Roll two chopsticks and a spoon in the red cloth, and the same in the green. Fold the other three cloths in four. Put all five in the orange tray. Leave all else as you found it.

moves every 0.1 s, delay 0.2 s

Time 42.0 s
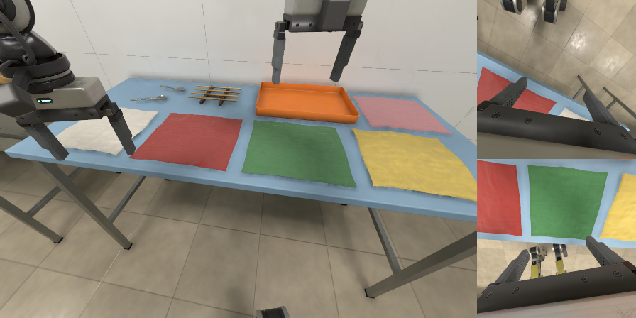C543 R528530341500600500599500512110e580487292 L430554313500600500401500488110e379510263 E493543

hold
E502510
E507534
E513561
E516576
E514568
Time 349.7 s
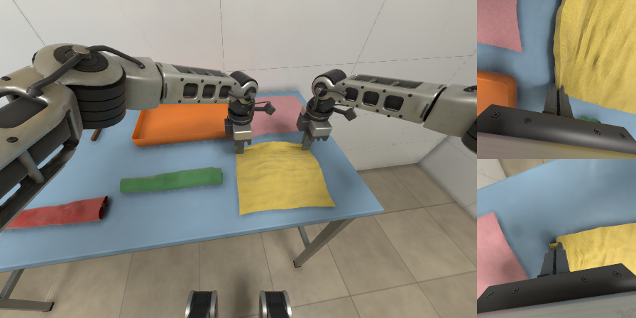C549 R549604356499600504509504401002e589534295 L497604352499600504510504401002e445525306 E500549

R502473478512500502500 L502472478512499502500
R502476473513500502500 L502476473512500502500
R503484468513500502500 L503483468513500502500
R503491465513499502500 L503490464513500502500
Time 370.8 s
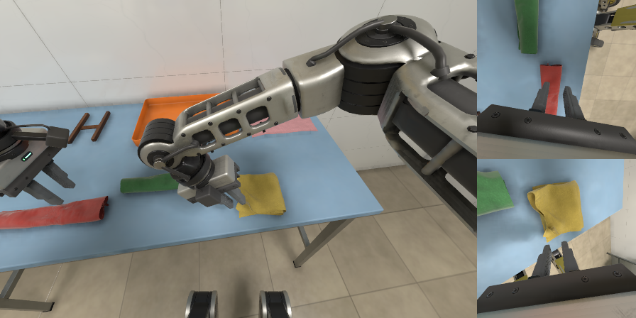C549 R496592300548587502587452504019e537519305 L405580298500600500497500400028e365525238 E500549

R523505521500501514494
R521508520500503515500
R518511516500505514497
R514516513500508512500
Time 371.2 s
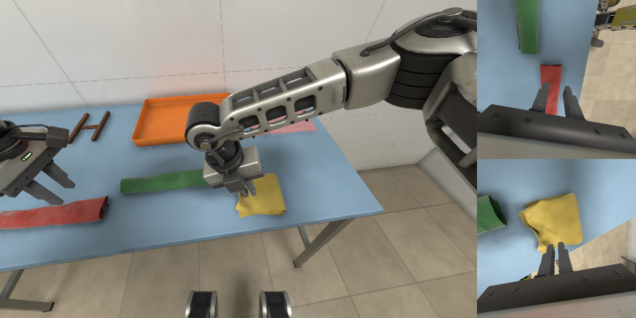C549 R504595309530595502595470502009e556519306 L405580298500600500497500400028e365525238 E500549

R511521509500510511497
R505520504500511508500
R498515498501510506500
R493510493501509504500
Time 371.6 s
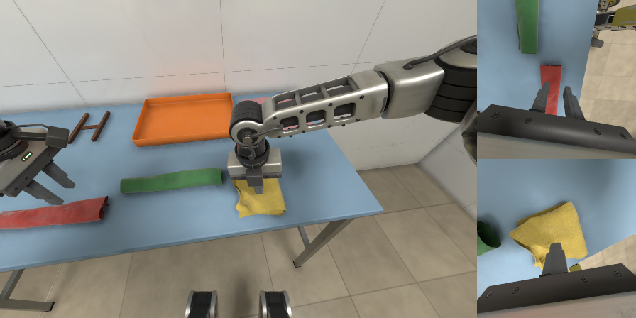C549 R509601313516599499598484491000e567523304 L405580298500600500497500400028e365525238 E500549

R491507489500507503500
R489504488500506502500
R489502488501505502500
R489501488501505502500
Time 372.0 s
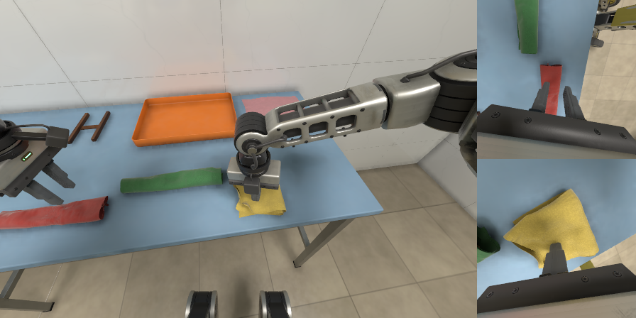C549 R505606309510600498597490478000e568527304 L405580298500600500497500400028e365525238 E500549

R489500487500505502500
R488500487500504502500
R487500486501504502500
R487500486501504502500
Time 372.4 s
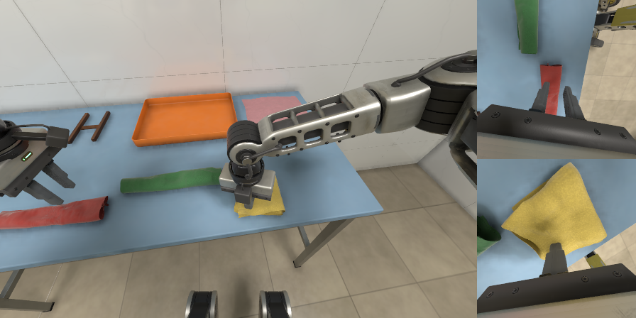C549 R501606304507600498596493471000e566528305 L405580298500600500497500400028e365525238 E500549

R488500487500504502500e490498502
R492499489500505502500e494498501 Le500500500
R496496492501505502500
R501483495501506502500
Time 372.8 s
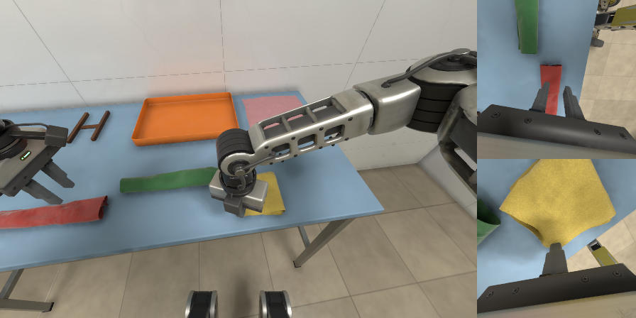C549 R496605298504600499593496465000e562527305 L405580298500600499497499400028e365525238 E500549

R505472497501507502510
R507470501501510502507
R509477503500512501510
R513482507500514500500
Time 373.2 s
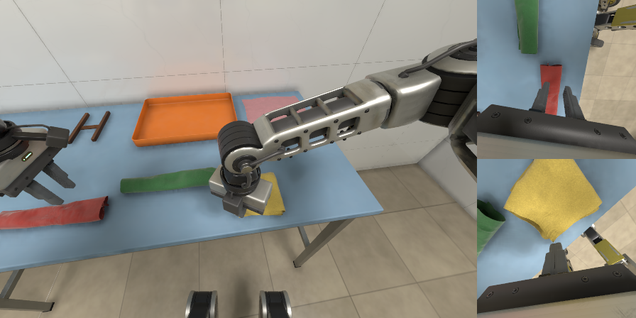C549 R497597296501600500590499456010e565525305 L405580298500600500496500400028e365525238 E500549

R519486509500515500505
R524488513500516500500
R529489516500516500506
R534490519500516500500
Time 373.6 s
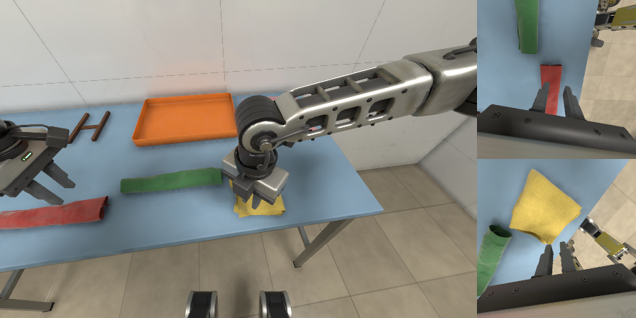C549 R503590300500600500579500438015e572520303 L405580298500600500496500400028e365525238 E500549

R539492522500516500506
R543494526500516500500
R544496527500515500503
R537498523500512499500
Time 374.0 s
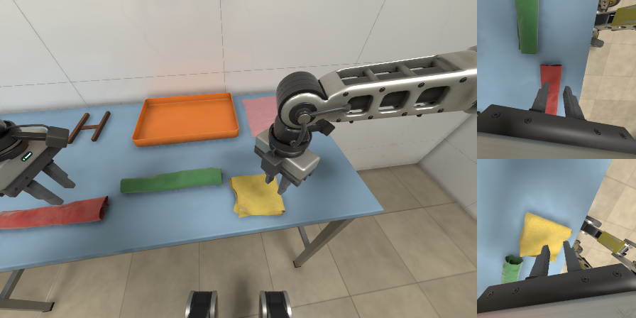C549 R519586308500600500562500421027e587518297 L405580298500600500497500400028e365525238 E500549

R527499517500509499500e515497488
R515500509
hold
R500500500500500500500
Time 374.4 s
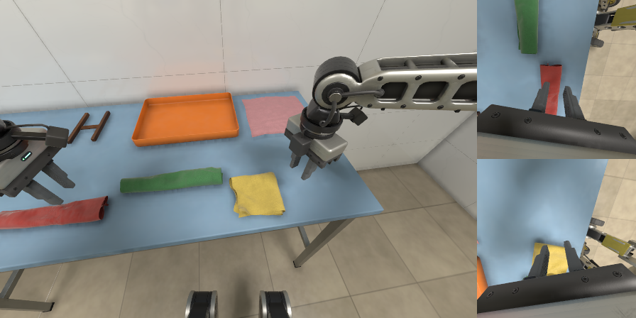C549 R533585317500600500548500412030e598518289 L405580298500600500497500400028e365525238 E500549

hold
B501500500
B509500500
B524500500
R500501502 B540500500
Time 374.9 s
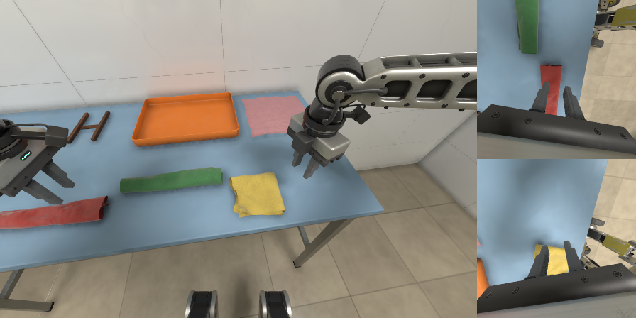C549 R533585317500600500548500412030e598517288 L405580298500600500497500400028e365525238 E500549

B549500500
B548500500
B540500500
B526500500
